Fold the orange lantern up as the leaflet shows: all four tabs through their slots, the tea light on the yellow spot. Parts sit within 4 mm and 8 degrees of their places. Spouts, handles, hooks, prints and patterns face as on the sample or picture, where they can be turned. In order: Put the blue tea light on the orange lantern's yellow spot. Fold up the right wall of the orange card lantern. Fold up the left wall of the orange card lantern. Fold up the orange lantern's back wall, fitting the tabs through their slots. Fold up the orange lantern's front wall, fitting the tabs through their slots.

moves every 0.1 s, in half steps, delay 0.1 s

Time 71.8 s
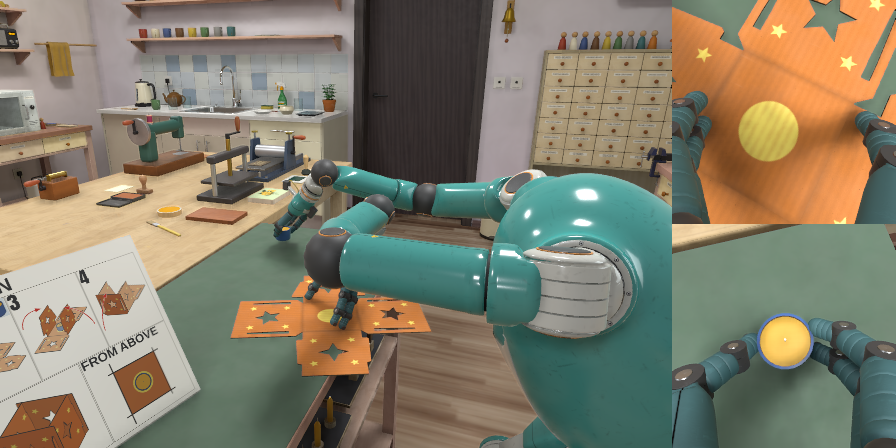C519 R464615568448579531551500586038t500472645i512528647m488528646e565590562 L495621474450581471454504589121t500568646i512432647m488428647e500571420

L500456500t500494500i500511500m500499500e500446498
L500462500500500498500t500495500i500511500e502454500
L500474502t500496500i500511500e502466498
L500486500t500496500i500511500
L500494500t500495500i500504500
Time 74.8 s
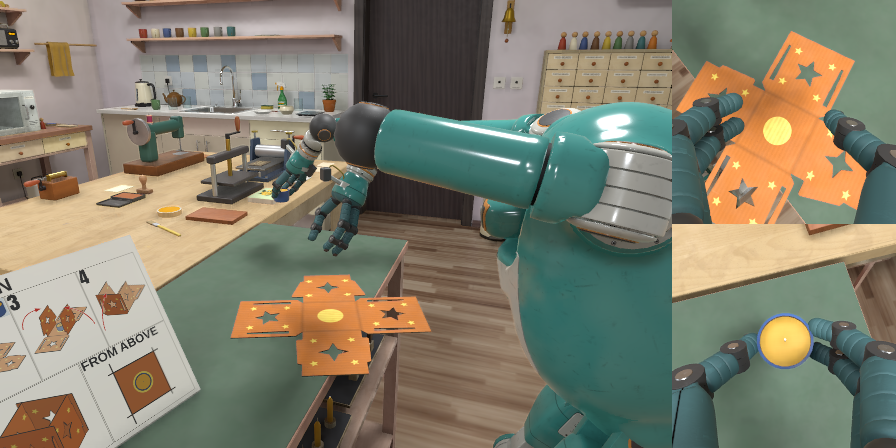C519 R464586568448580531551500586038t500472645i512528647m488528646e569547556 L495584474451582470453504588069t500543646i512458647m488457647e512524418

B494491510
R502496500 B490485517
R506494502500500502500 B486479523
R504496502 B483474528
B481470533
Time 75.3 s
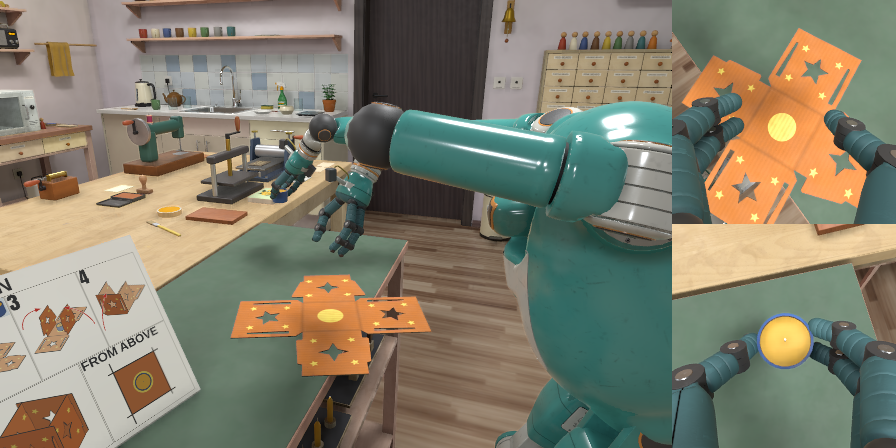C519 R463586565447580528547500588038t500472645i512528647m488528646e569547558 L499584473452582468449504586069t500544646i512457647m488457647e518524418

B479467537
B477465540
B477464540
B477463540
B478465539
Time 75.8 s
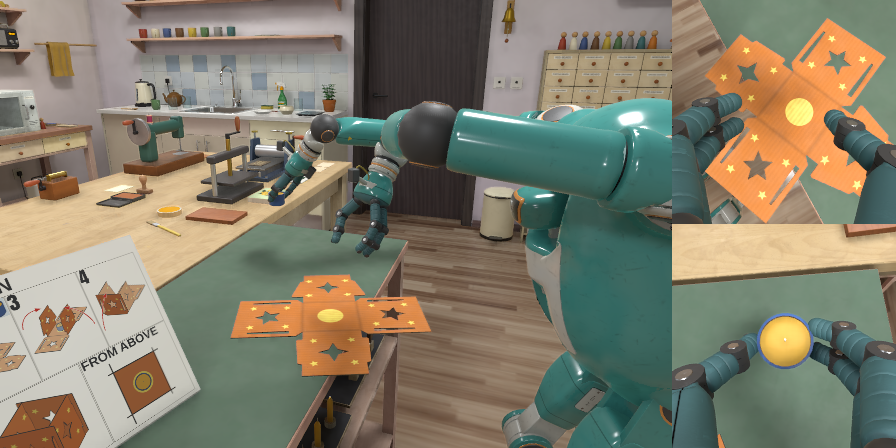C519 R462586558443580521535500594038t500472645i512528647m488528646e567547565 L510584471457582462438504578069t500544646i512457647m488457647e537524419

B479468536
B481471532
B484475527
B487481522
B491487516
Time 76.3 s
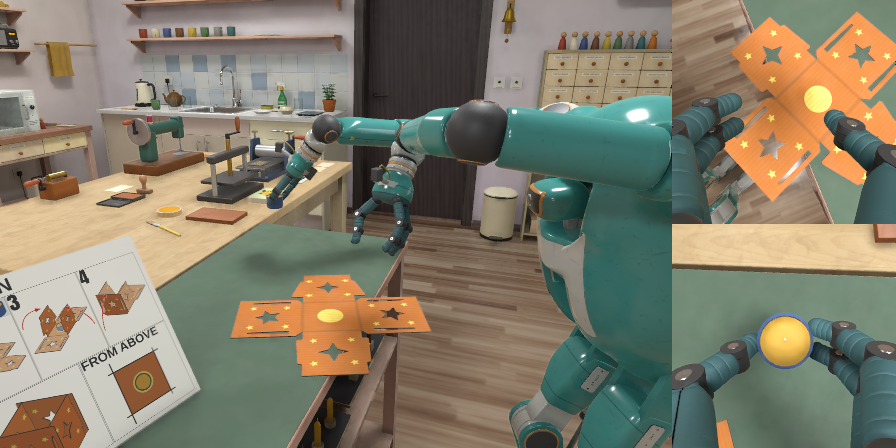C519 R462586551441580513522500597038t500472645i512528647m488528646e565547572 L521583471462582456428504570069t500544646i512457647m488457647e554524423

B495493509
hold
hold
hold
hold
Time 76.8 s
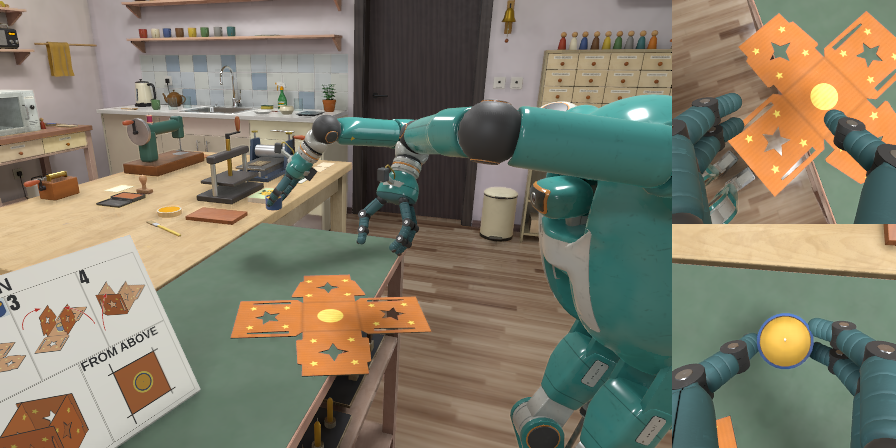C519 R462586549441580511519500598038t500472645i512528647m488528646e565547573 L523584471463582455426504567069t500544646i512457647m488457647e558524424

hold
R504498494500498500500 L500500490506502498500t500493500i500508500m500507500
R508496484498494500500 L498500478516504496500t500488500i500512500m500512500e496488452
R516492468496490498500 L494500458528506492500t500488500i500512500m500512500e496488408
R524486454494486498500 L494500442540508488500t500488500i500512500m500512500e502500368
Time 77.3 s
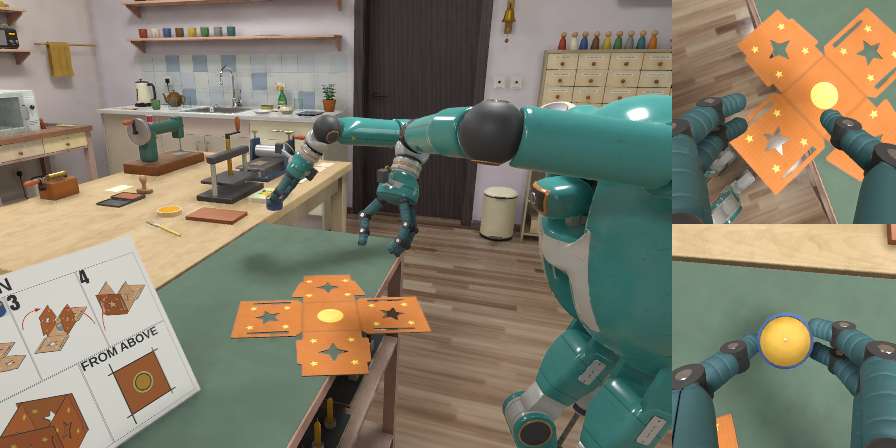C519 R463586547441580510517501599038t500472645i512528647m488528646e565547574 L523584469464584460427501569058t500538646i512463647m488463647e558523419

R532488438494482498500 L494506426550508488500t500487500i500512500m500513500
R536486428494478498500 L492506420554508488500t500497500i500501500m500502500
R538492422494476496500 L494512418556508490500t500490497i500507498m500508498
R538494422494476498500 L494516418558506494500t500496500i500504500m500504500
R538500422494476500500 L494522416558502498500m500505500
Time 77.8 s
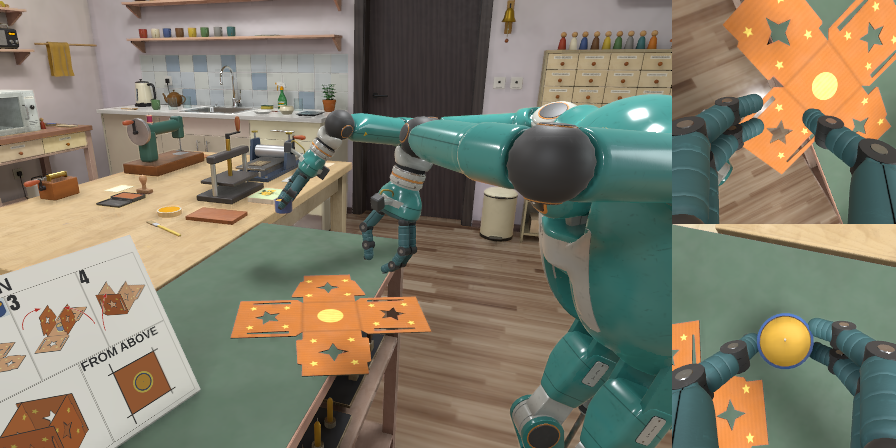C519 R471583531442581495500506600038t500472645i512528647m488528646e567547576 L522586452472596504432477569031t500524645i512475646m488476647e564527378

R538504422494474500500 L494528418558498504500t500501500i500501500m500500501
R536512422496474500500 L496536422558496510500t500489496i500508497m500509497
R534518424496474500500 L498544426556494516500t500499500i500502500m500501500
R534524424498474500500 L500552432552492524500t500502501e604538426
R532524426498474502500 L502556440546492532500
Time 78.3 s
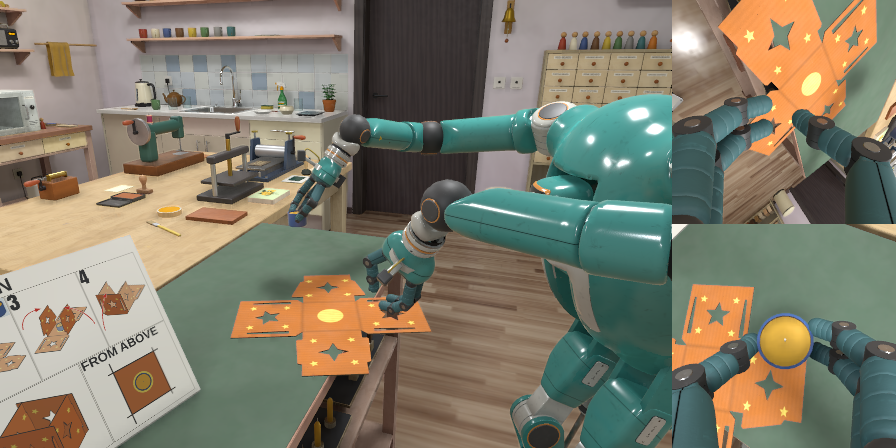C519 R482585509445580478476510597038t500472645i512528647m488528646e567550575 L520594431467578552434441546014t500515644i512483645m488484645e591540345

R528526436500478502500 L502554454538494534500
R522526448500482502500 L500548466528494532500
R520526452500482502500 L502546474522496532500
R520528454502482502500 L502550476520498534500e576634508
R520528450502482502500 L504554478518500538500e588660534
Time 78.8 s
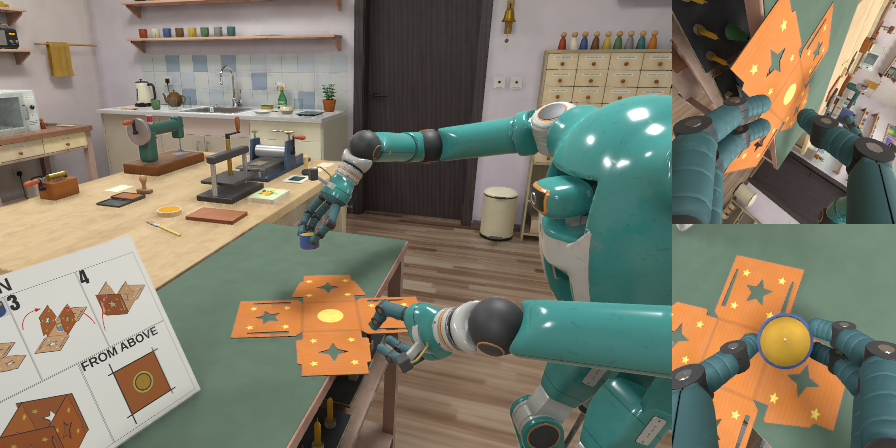C519 R489592493449579467458510590038t500472645i512528647m488528646e565555571 L520607420445545571453414519022t500520645i512481646m488481647e611558337

R522534448502482502500 L504556478516500542500e590670564
R522538448502482504500 L502558478512500546500
R522548446504480504500 L502564484510500548500
R522550442504478504500 L486550508508500538500
R522552440506478504500 L468532536506500522500
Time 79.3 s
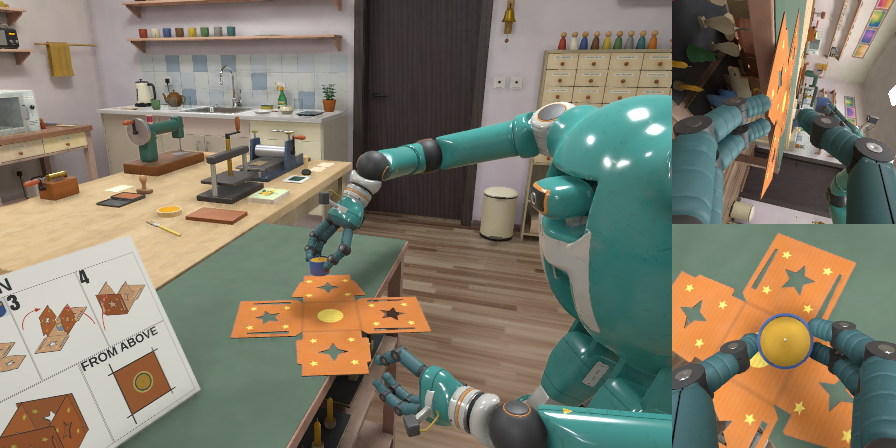C519 R496601479453579461442506582038t500472645i512528647m488528646e564561565 L520621415435511575490401506022t500520645i512481646m488481647e631599356

R520550448506480502500 L456514548
R516544456504484502500 L458508548
R512530470502488502500 L466502538498500500500
R508518482502492502500 L476500528
R502508492 L488500516
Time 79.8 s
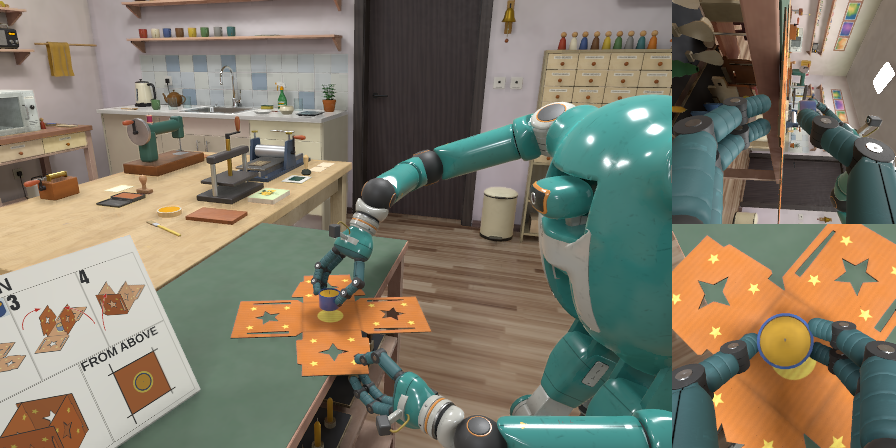C519 R501613466458579456430502571038t500472645i512528647m488528646e562567557 L511625425434503575500400503022t500520645i512481646m488481647e622607370

L496500506500500500500
hold
R502498500
Rt500510498i500491498
hold
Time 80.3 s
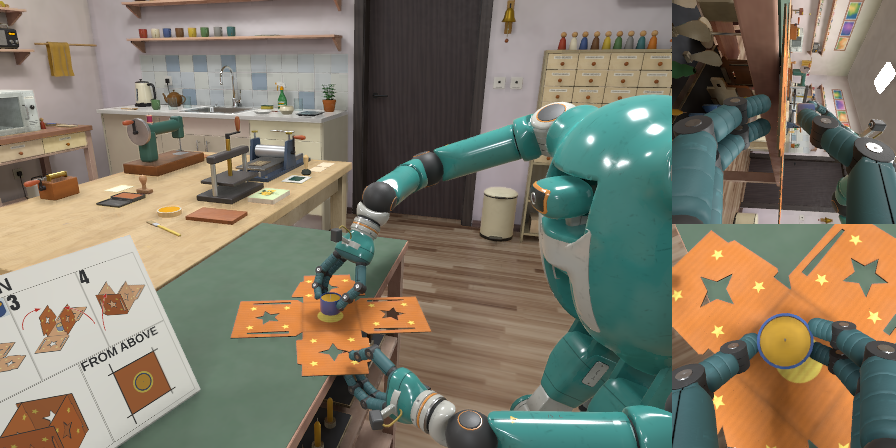C519 R501614465458579456429501570038t500472645i512528647m488528646e562567556 L509625427434503575500400503022t500520645i512481646m488481647e620607371

hold
Lt500496500i500505500m500505500
hold
Lt500495500i500505500m500505500
Lt500496500i500505500m500505500
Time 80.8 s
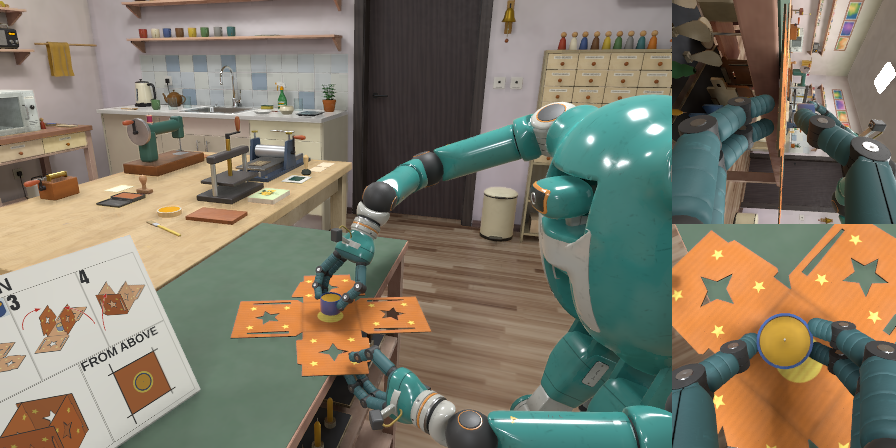C519 R501614465458579456429501570038t500472646i512527646m488528646e562567557 L509625427434503575500400503015t500517645i512485647m488485647e620607371

Lt500496500i500505500m500505500
Lt500496500i500505500m500505500
Lt500496500i500505500m500505500
Lt500496500i500505500m500506500
Lt500496500i500505500m500505500
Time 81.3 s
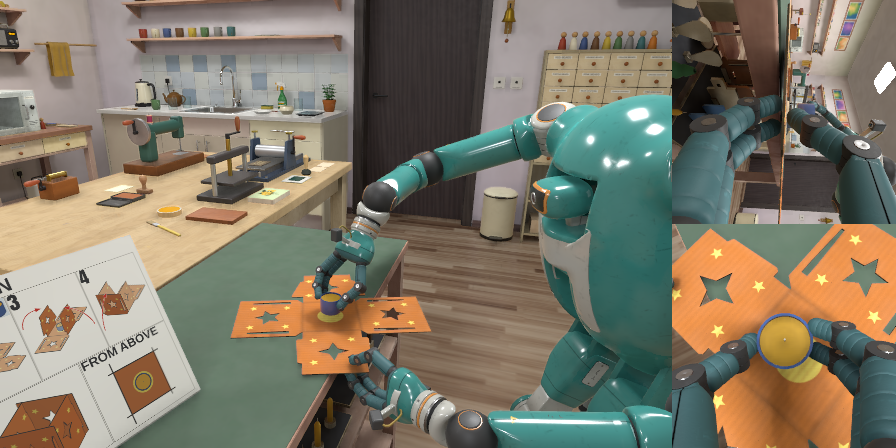C519 R501614465458579456429501570038t500472646i512527646m488528646e562567557 L509625427434503575500400503002t500510645i512491647m488492647e620607371

Lt500499500i500502500m500501500
Lt500490495i500508496m500508496
Lt500479488i500516491m500517491
Lt500471481i500523487m500523486
Li500522488m500522487
L500498500498500500500m500522487
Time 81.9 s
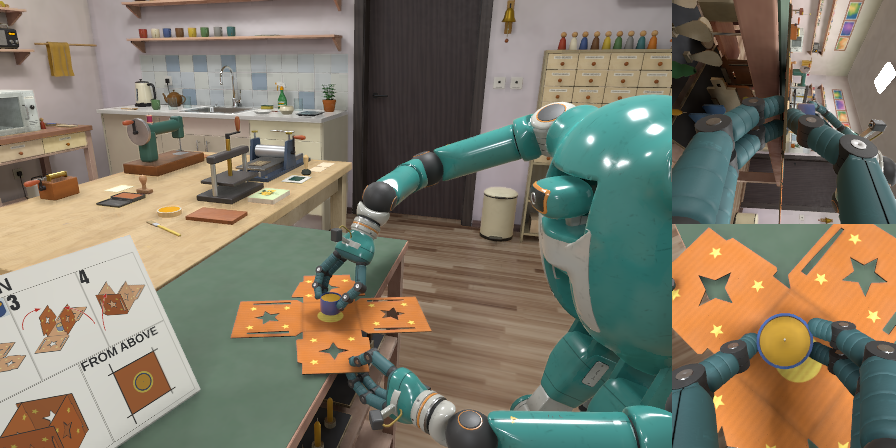C519 R501614465458579456429501570038t500472646i512527646m488528646e562567557 L509625427434503575500400503000t500508644i512495646m488495646e620607371

L500496500494500500500i500522488
L496490500488502498500t500473483
L492484500478506496500
L488478498472508496500
L484476498468510496500
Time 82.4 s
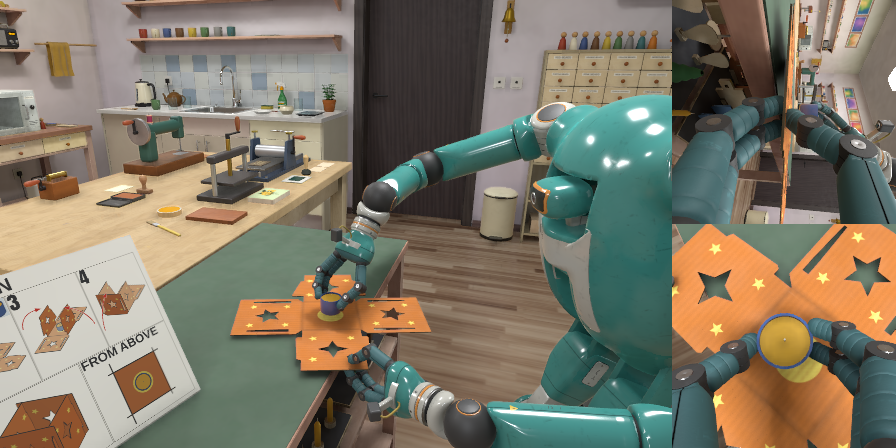C519 R501614465458579456429501570038t500472646i512527646m488528646e562567557 L508623427436511576498401513000t500507644i512495646m488495646e618603365

L478476500468514498500
L472474500468518498500
L470476500468520498500
L466474502468520502500
L466476506470522504500i500524486m500522488
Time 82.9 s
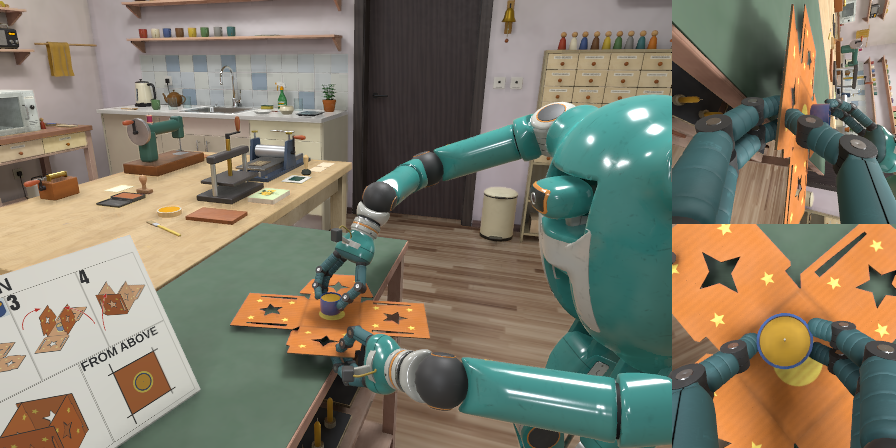C519 R501614465458579456429501570038t500472646i512527646m488528646e562567557 L502617427446535577500409541000t500507644i512494646m488495646e603585355

L466476506472524504500
L466476510472524504500
L468478514472524506500
L470478516472524508500
L470478516474524510500
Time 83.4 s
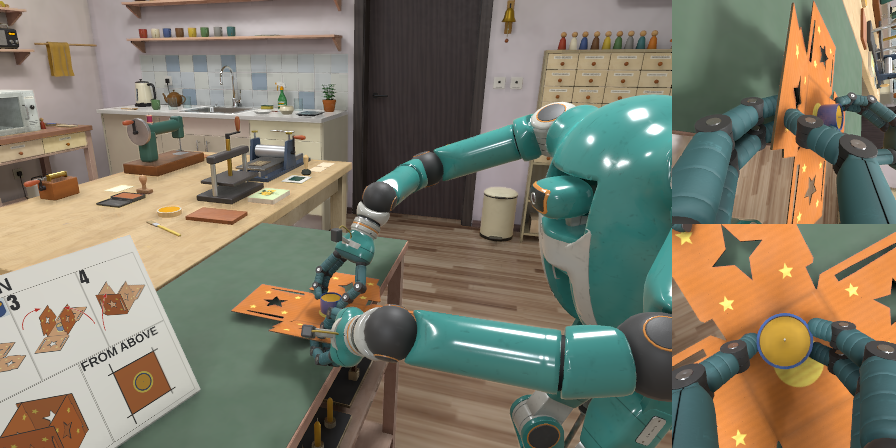C519 R501614465458579456429501570038t500472646i512527646m488528646e562567556 L494612429461553575515423562000t500507644i512493647m488495646e587573359

L470478520476526510500
L472480522476528512500
L474480524478528512500
L478482524478526514500
L480484526480526514500
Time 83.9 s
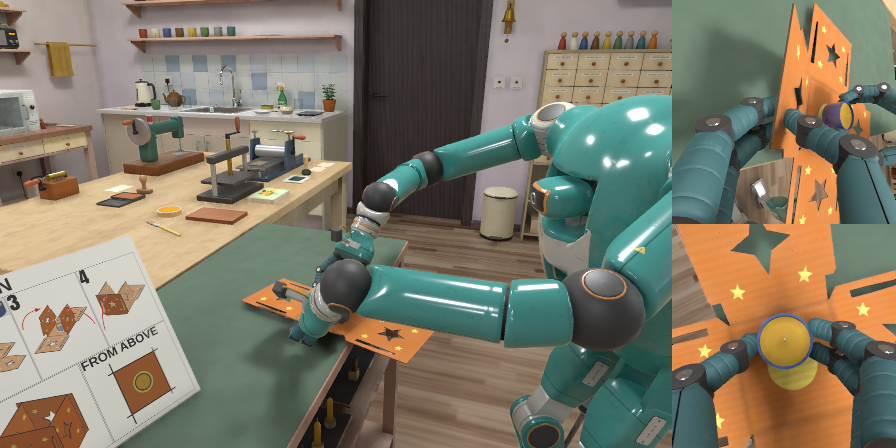C519 R501614465458579456429501570038t500472646i512527646m488528646e562567557 L486606435472566570539441571000t500507644i512493647m488495646e574565370

L482486528480528516500
L482486528482528516500
L484486528482528516500
L488488528484528518500
L490488530486528518500
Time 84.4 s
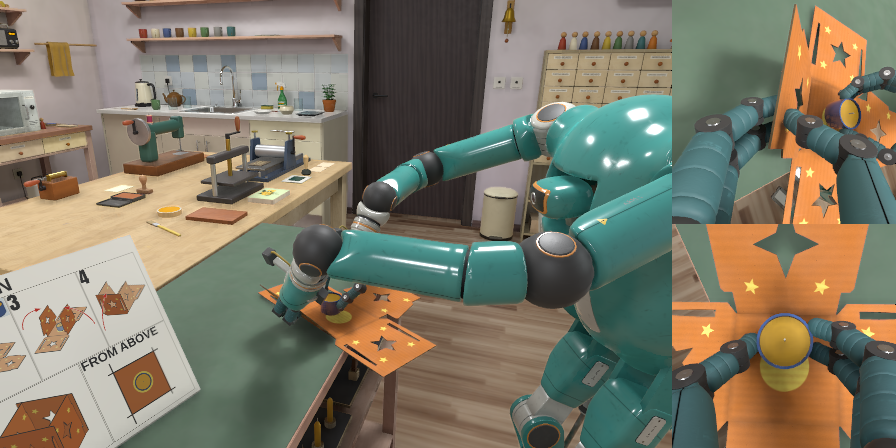C519 R501614465458579456429501570038t500472646i512527646m488528646e562567557 L482602442480574564564461566000t500507644i512493647m488495646e565558381

L492490528486530518500
L496490528486530520500t500475485i500525485
L498492528490530520500
L498494526492530520500
L500494526492530520500
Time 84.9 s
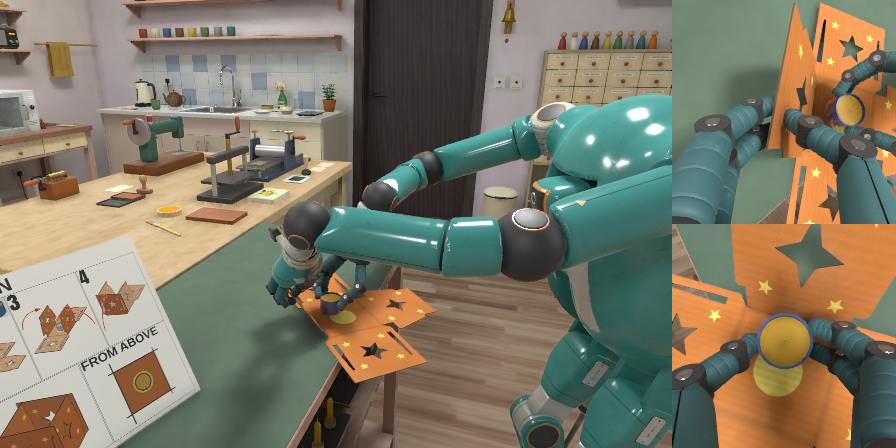C519 R501614465458579456429501570038t500472646i512527646m488528646e562567557 L480600449483578560585481549000t500507644i512493647m488495646e561554390

L502496524492530520500
L502496522494530520500i500527484m500521488
L502498520496528518500
L504498516498524514500
L504500510498516510500
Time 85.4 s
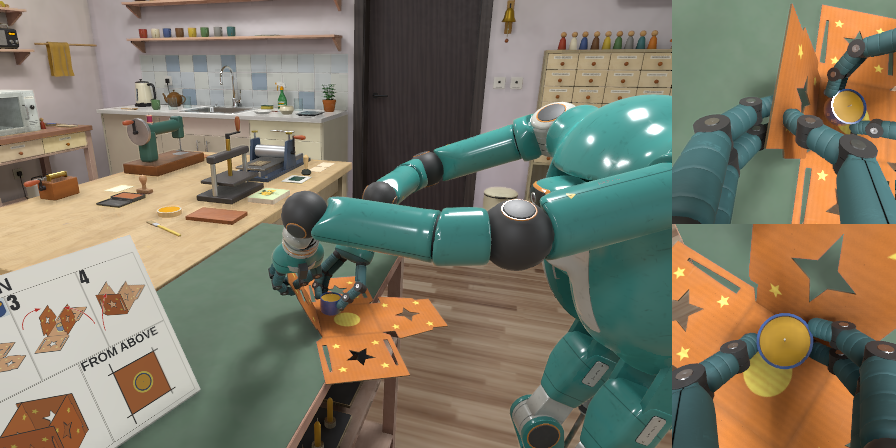C519 R501614465458579456429501570038t500472646i512527646m488528646e562567557 L481598456486579559597499524000t500507644i512492647m488496646e560553395

L502500506498508506500
hold
L500502502
Li500528483
hold
L498502500500502502500
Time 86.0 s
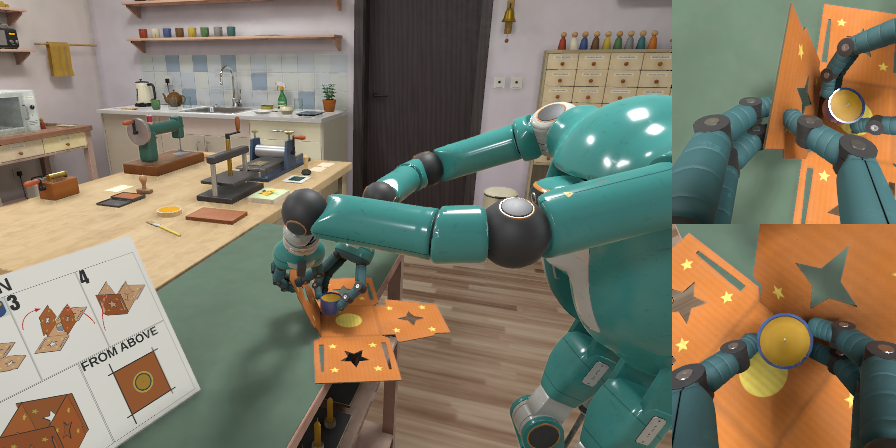C519 R501614465458579456429501570038t500472646i512527646m488528646e562567557 L481598457487579559598504517000t500507644i512492647m488496646e560553396

L498500500
L498496500502504504500
L496492498502504506500
L494492496502504506500
L496494498502504506500
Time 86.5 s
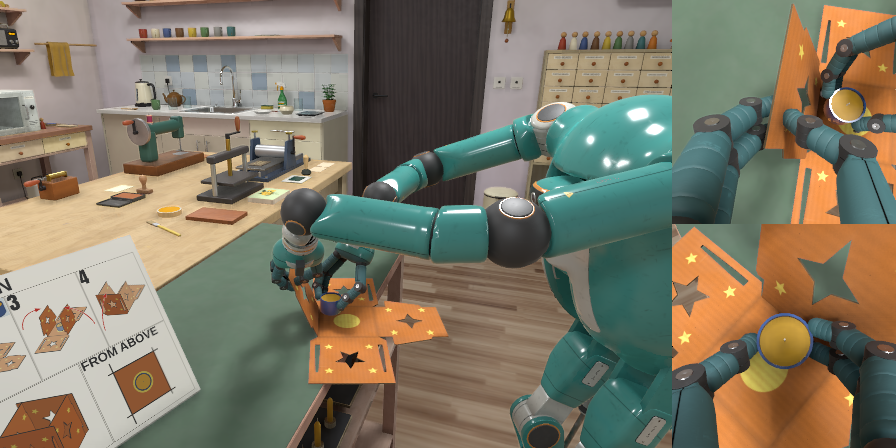C519 R501614465458579456429501570038t500472646i512527646m488528646e562567557 L481597457486578561599506514000t500507644i512492647m488496646e560553396

L498496500502504504500
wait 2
Lt500476486i500529482
hold
R500504500 L498500500500500502500
R502510502 L498500502500498506500
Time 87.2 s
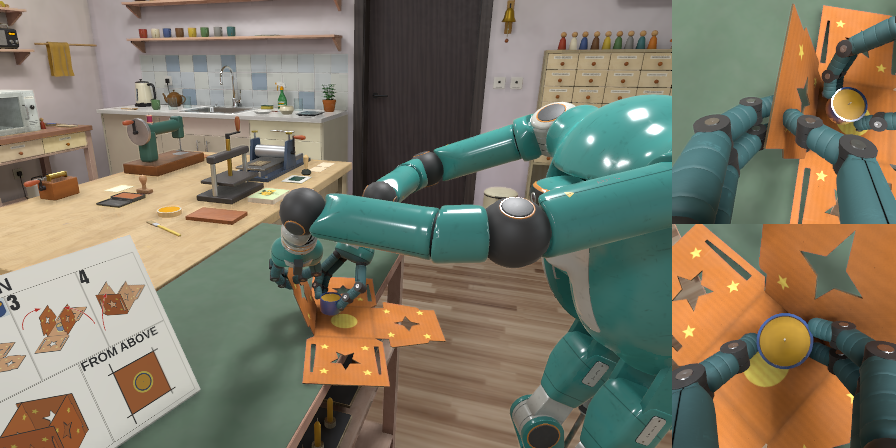C519 R501614465458579456429501570038t500472646i512527646m488528646e562567557 L480596457486577562599508512000t500507644i512492647m488496646e560552396

R506516502 L496500502498494510500
R508522502 L496502502496490516500
R506522500 L496500504498490518500
R504518500 L496500504500492514500
R500510500 L496500502500494510500
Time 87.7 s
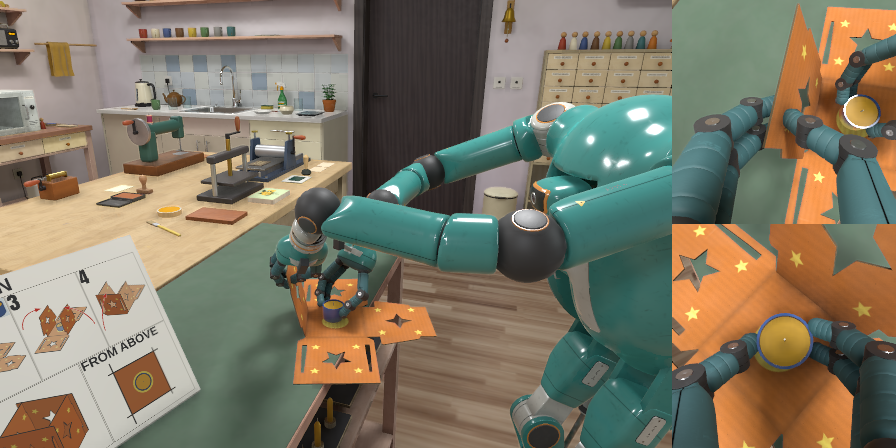C519 R503619465458579456429501570038t500472646i512527646m488528646e563569557 L479596458473576559596519519000t500507644i512493647m488495646e562555389

hold
hold
R498500498
R498498496
R498500496
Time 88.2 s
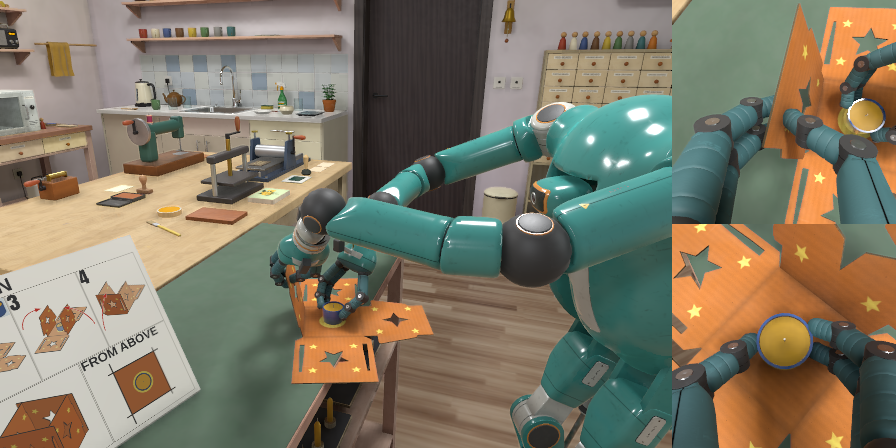C519 R502620465458579456429501570038t500472646i512527646m488528646e563570557 L479596458470575558595522520000t500507644i512493647m488495646e563555387

R496502496
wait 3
R500500500t500505499i500496499m500496499
R500498500t500499500i500499500m500499500
R500496500t500498500i500502500m500502500
R500492500t500498500i500503500m500503500 Lt500477487i500529481
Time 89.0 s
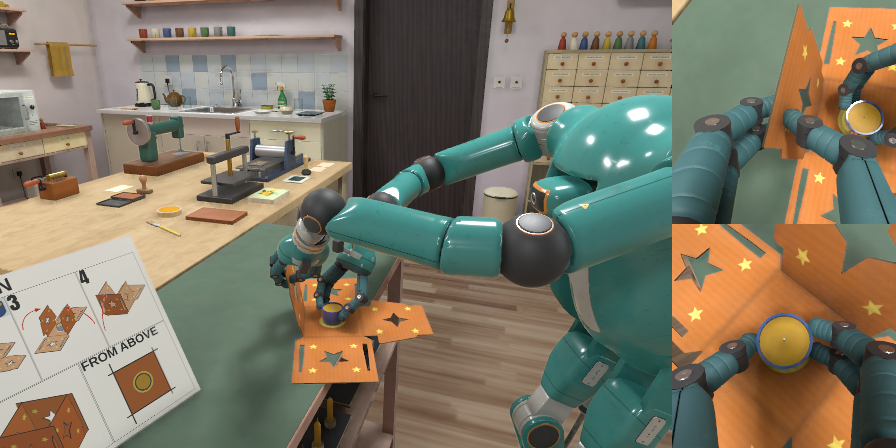C519 R502620464458579456429501570040t500470646i512528647m488528647e563570556 L479596458470575559595522520000t500507644i512493647m488495646e562555387

R502482502t500497500i500504500m500504500
R504470506t500493500i500507500m500508500
R510450510t500493500i500507500m500506500
R514436512
R512444512m500502500
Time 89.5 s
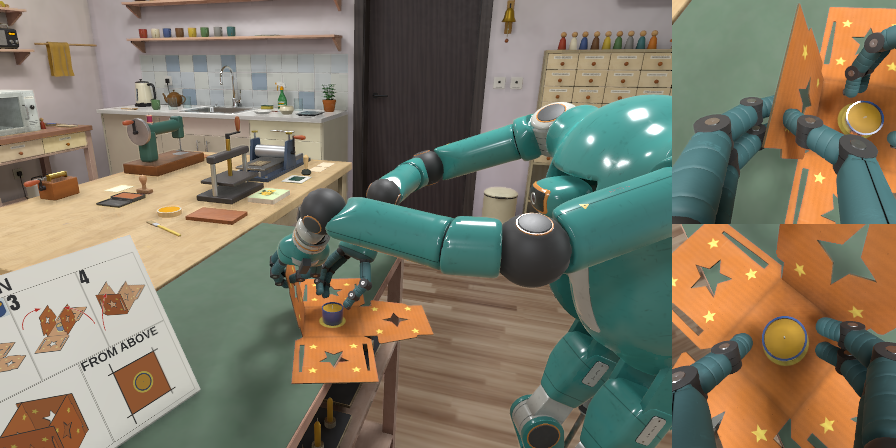C519 R504611466457579456429500570055t500463646i512535647m488536647e563567558 L479596458470575558595522520000t500507644i512493647m488495646e562555387

R508462506
R504482502
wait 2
R500500500
R502500500t500504500i500496500m500496500
R510500506500496504500t500512500i500488500m500488500 L504500500500500504500
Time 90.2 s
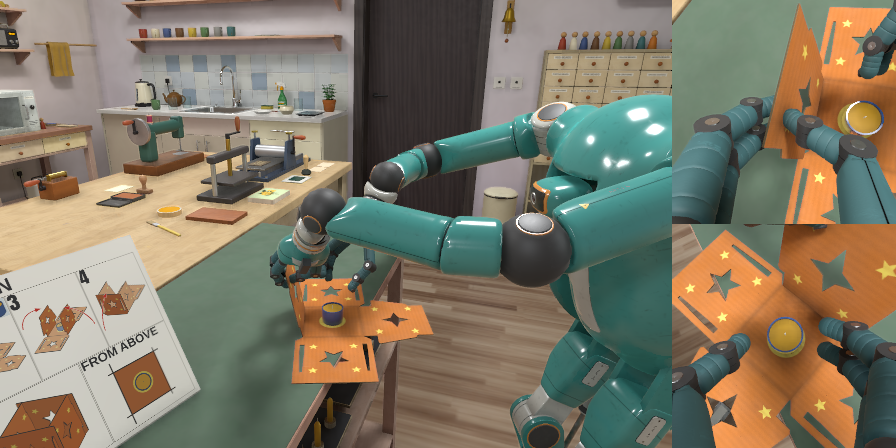C519 R505604467458579456429501570057t500462646i512537647m488537647e562562561 L479596458470575558595522520000t500507644i512493647m488495646e562555387

R522500512498490510500t500512500i500488500m500488500 L508498498500498508500
R542498522496482520500t500512500i500488500m500488500 L512498498500498512500
R560496528496474528500t500504499i500497500m500497500 L516498498498498516500
R574498536496470536500t500503500i500497500m500497500 L520498500498498516500
R582500538496466542500t500503499i500498499 L520498500500498516500
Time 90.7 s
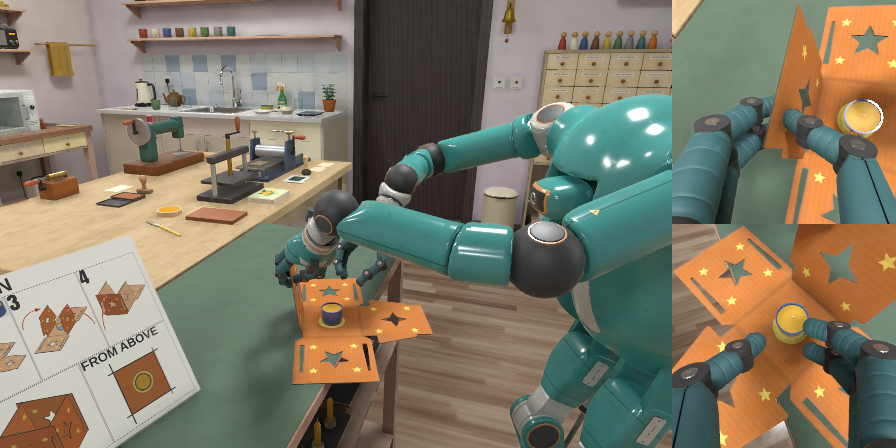C519 R514603471453572449421492561030t500476646i512523647m488523647e568564571 L481596457464573557593530521000t500507644i512493647m488495646e565557381

R584506536496466544500t500507498i500495499m500495499 L516500500500498514500
R582510534498470546500t500502500i500499500m500499500e596536570 L512500500500498510500
R580516532502472546500t500504499i500496499m500496499e606554556 L506500500
R576522528504474546500t500498501i500500501m500500501e620570540
R568526522508478546500e636592518 L500500500
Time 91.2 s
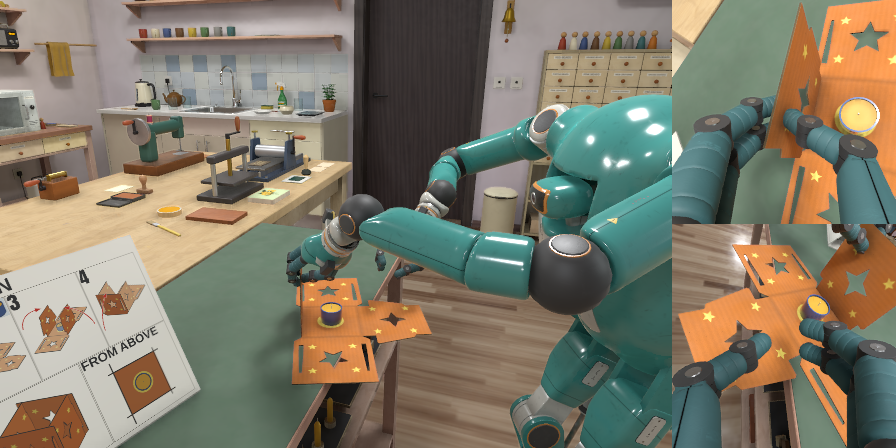C519 R535604481445549433417458538022t500481645i512520646m488520646e592572591 L485596457455569556589539523000t500507644i512493646m488495646e568558375

R562530520510484544500t500497501e644596498
R558536518514486544500e644584484 Lt500478488i500529481m500522487
R556542516520486546500e640566476
R552550514524488546500m500500499e628550468
R548556510530490544500e612538464
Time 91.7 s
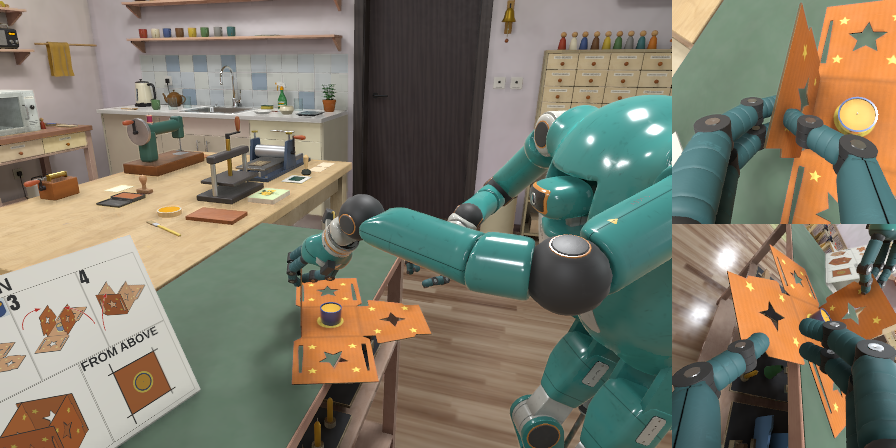C519 R551611487439531427438424519025t500479645i512521647m488521647e629594591 L485595457455569557589539523000t500507644i512493646m488495646e568558375

R536556500532492542500e586536458
R520556488534492538500e562538450
R496544474528494528500e526540446
R470522462514498514500
R456508456
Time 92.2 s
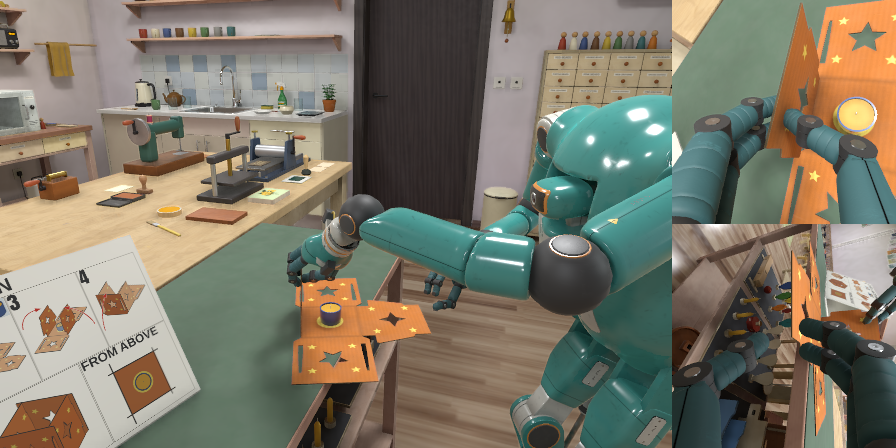C519 R557625486433527431469405493025t500479645i512521647m488521646e649604579 L485595457455569557589539523000t500507644i512493646m488495646e568558375

R454502456
R462500464
R472500474
R482500484
hold
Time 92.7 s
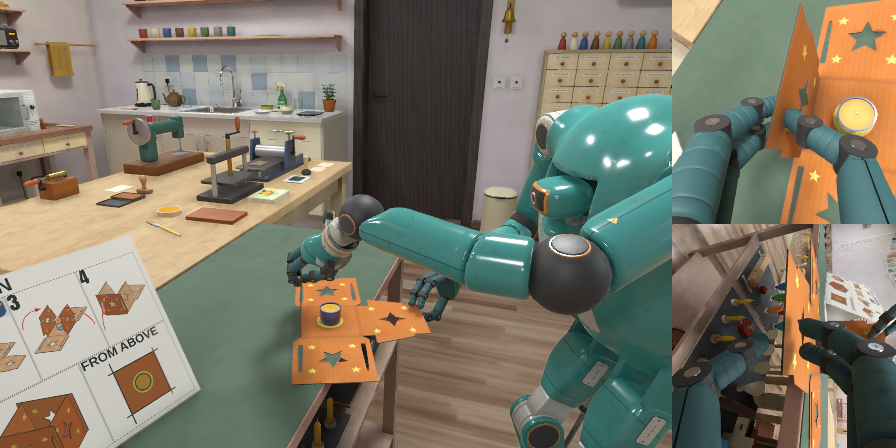C519 R547626475433527431470405491025t500479645i512521647m488521646e639611569 L485596457456570556589539523000t500507644i512493646m488495646e568558375

hold
hold
R496498500 L500500498500500498500
R492496500 L498500498500500496500
R490496502 L496500498500500494500
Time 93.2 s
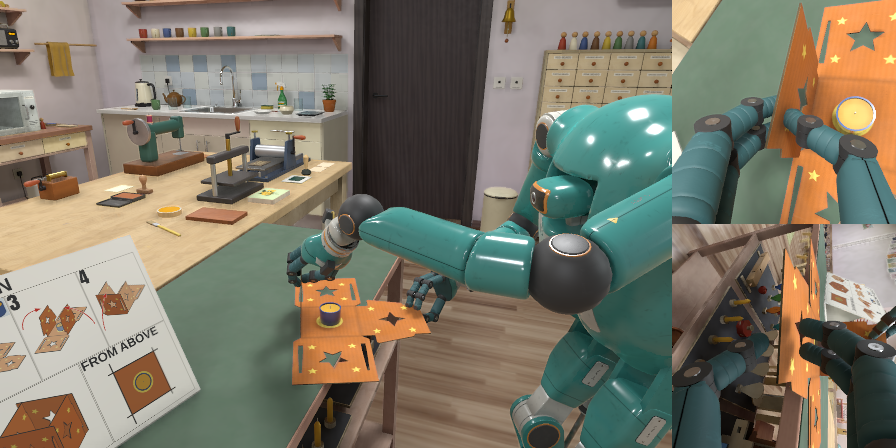C519 R546626474433527431470405491025t500479645i512521647m488521646e638612568 L485596457456570557590538523000t500507644i512494646m488495646e568558375

R490496502500502502500 L498500498502500492500
hold
hold
hold
R492500504500498500500t500505500i500494499m500496500
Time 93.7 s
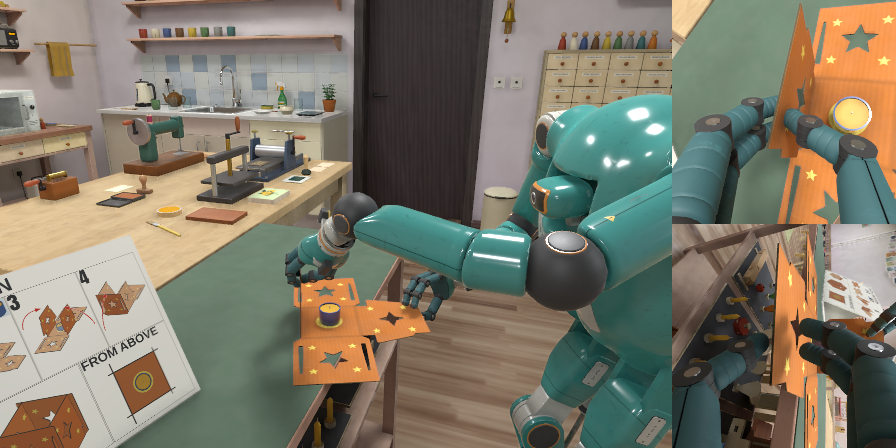C519 R544625475432527432471405491025t500479645i512521647m488521646e637612568 L485596457459571557591534523000t500507644i512494646m488495646e568557376

R486498508500496498500 L498500500
R488494506500498494500t500505500i500494500m500496500 L496500500500500498500
R494488502500500490500t500505500i500495500m500496500 L496502500500500496500
R496478500500500482500t500505500i500495500m500496500e480498502 L494502498500500496500
R494468500500500476500t500505500i500495500m500496500 L494504498500500496500
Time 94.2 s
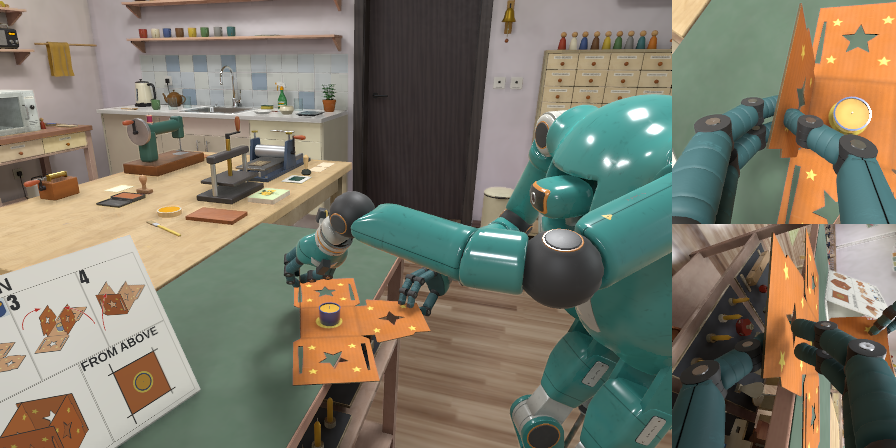C519 R542623476435531431466406491012t500485646i512513647m488516646e632610571 L484596457461572557592532523000t500507644i512494646m488495646e567557377

R490462500500500470500t500505500i500495500m500496500 L494504500500500496500
R486460500500502466500t500505500i500495500m500496500 L494504498500500496500
R484460500502500464500t500499500i500495500m500496500
R482462498502500464500t500498500i500496500m500496500
R480466498504500464500m500496501
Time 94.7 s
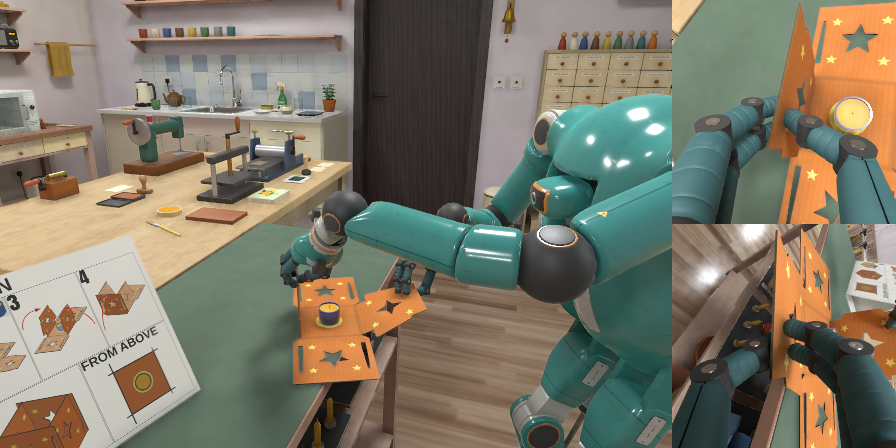C519 R540614476447549431440421490002t500489646i512507647m488510646e618608571 L483596457463573557593529523000t500507644i512494646m488495646e566557379

R478470498504500464500m500496501 Lt500478488i500529480m500523486
R476472500504500464500t500506497i500496498m500497498e424474486
R476472500502500464500t500518492i500488494m500489494
R474472498502500464500t500528484i500480489m500481489
R472474498502500466500t500529482i500478487m500478487
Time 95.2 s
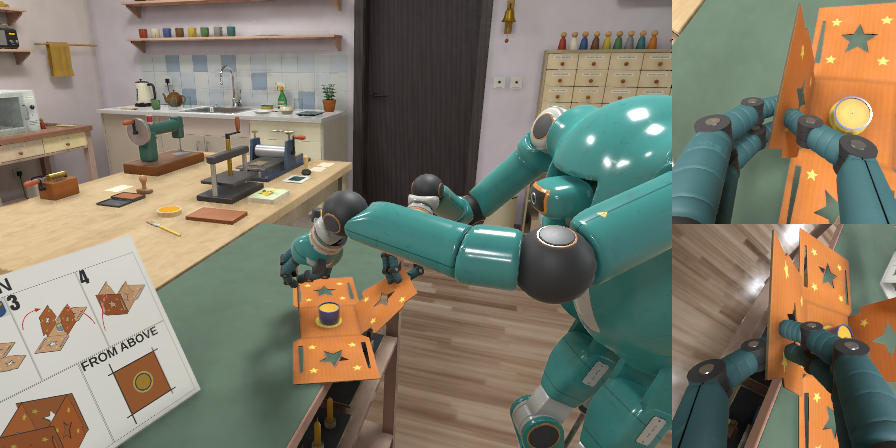C519 R535606475467566433417445487000t500490645i512503646m488507646e598601568 L483596457463573557593529523000t500507644i512494646m488495646e566557379

R474478498502500468500i500478487
R478480498502500470500m500478488 L500506500
R484486498502500478500
R490492500502498486500
R496496500
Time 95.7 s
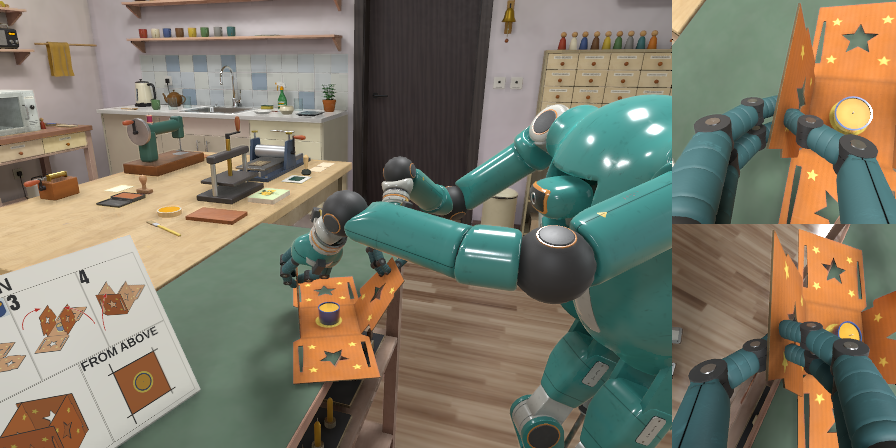C519 R529602475485574434406468485000t500491645i512503645m488506646e583593563 L483596457463573557593529523000t500507644i512494646m488495646e566557379

hold
R500500500
hold
R498500500t500522488i500483491m500483492 L500506498500500498500
R488496498t500508497i500494498m500494498 L498506498500500494500
R476490496500502502500t500499500i500501500m500501500e486494486 L498508498500502490500
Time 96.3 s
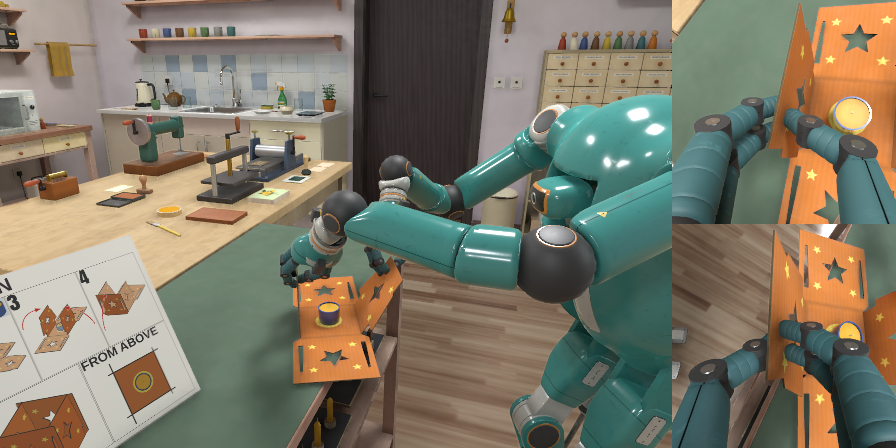C519 R529601475487574434406469485000t500491645i512503646m488506646e582592563 L483596457464573557593528523000t500507644i512494646m488495646e566557379

R460482496t500498500i500502500m500502500e478488482 L498508498500504488500
R448476494498502504500t500497499i500503499m500504499e470480480 L500508498500504488500
R442472492498502504500t500497499i500504499m500505500e468476478 L500508498500504488500
R442468492498502506500t500488500i500516500m500513501 L500508498500504488500
R448466494498502508500t500477500i500523501m500520501 L500508500500502492500
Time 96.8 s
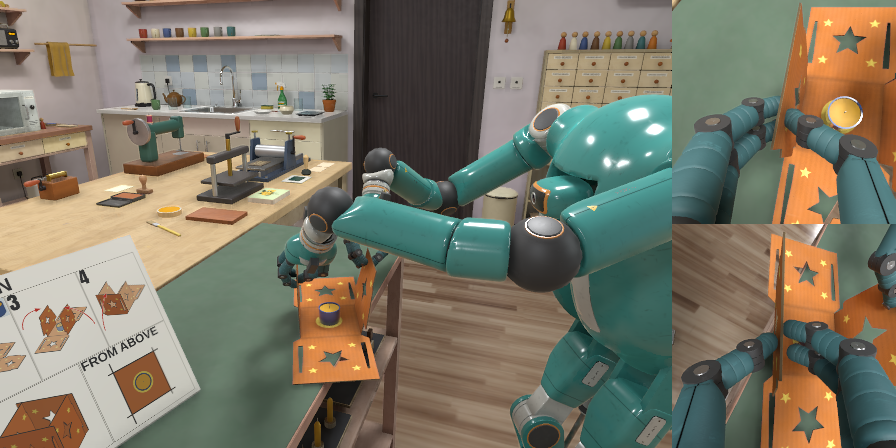C519 R517595473484573433407467487007t500485645i512508645m488511646e576588558 L483596456473576559596518520000t500507644i512495645m488495646e564555384

R454470494498504508500t500467498i500528501m500526501
R460476496498504506500t500462496i500528501m500528501 L502508498500500498500
R466480498498502506500t500460493i500528500m500528500
R470482498496502506500t500474499i500528500m500528500 L500508498
R474486498498504506500t500484502i500523500m500523500
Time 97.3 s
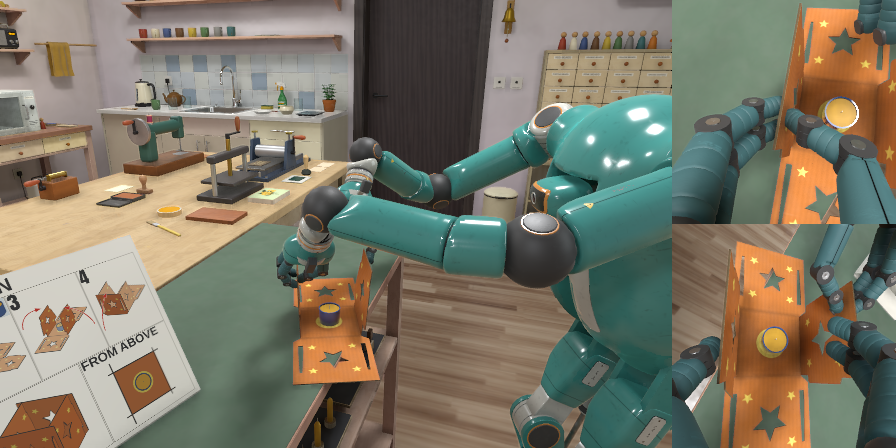C519 R506588472478570432409461489098t500433641i512549647m488549648e570582555 L483596457475577559597516520000t500507644i512495645m488495646e563555386

R478492498498504506500t500496505i500517500m500517500
R484496498498502506500t500502504i500513499m500512499
R486498500t500501502m500507499
R490498500 L502508498
R492502498500500494500t500500499 L504508498
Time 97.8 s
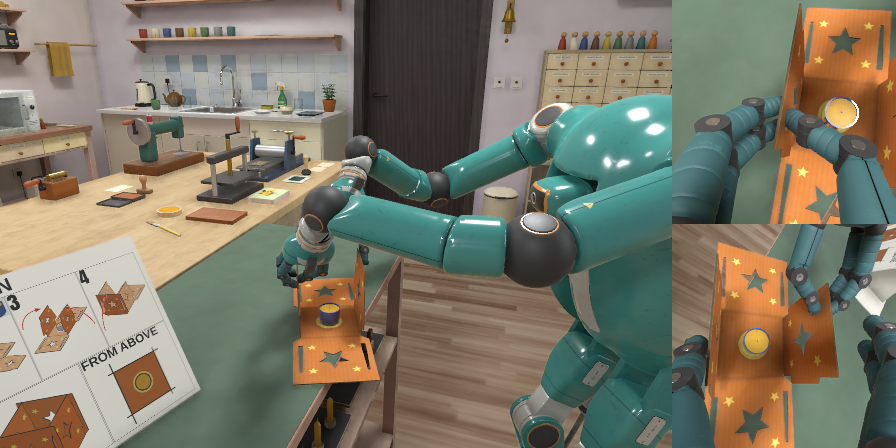C519 R501586471474568432410457492126t500425646i512574647m488574647e568580553 L483596457476577559597516520000t500507644i512495645m488495646e563555386

R492508498500500486500 L506508498
R490512500502500476500e482486476
R490514500504502470500 L504508498t500478488i500527482m500524485
R490516498502500468500 L504508498
R492516500502500468500t500500501
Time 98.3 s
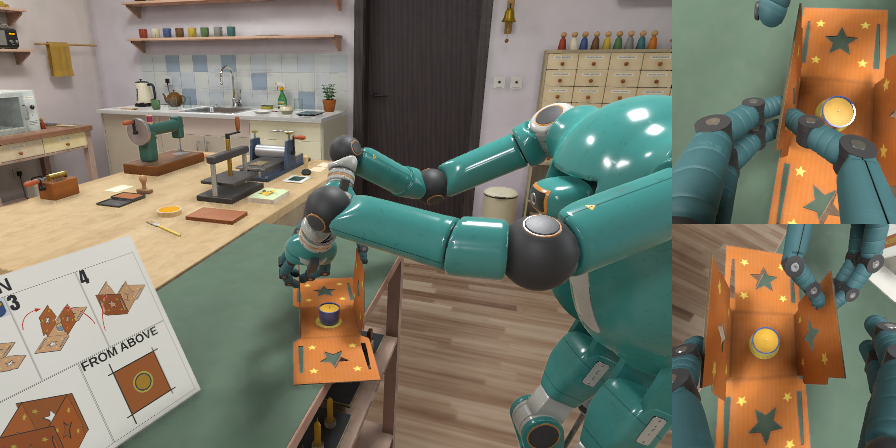C519 R499589471487573433404475491126t500425645i512574646m488574647e564577549 L484596457475577559597516520000t500508644i512495645m488495646e563555384

R494516500502500468500 L502508500
R494514500502500472500
R496510500502500482500
R498506500502500488500
hold
